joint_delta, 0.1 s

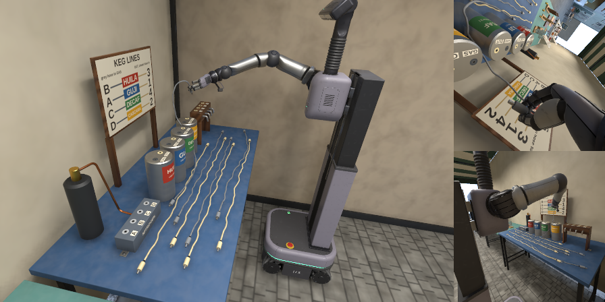R joints 112 20 55 69 11 -1 -149, 729 21 381, 94 0 -35, 0 100 -1, 8, tips 10 30 104, 20 51 106, 5 50 106, -8 36 48. Torso joints 807. Base. Camera 310 1262 726, 14 -86 -48, -98 -19 5

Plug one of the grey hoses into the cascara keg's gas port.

R415419545430473632495492t504517494i498489496m500492496r500499501 B500500500
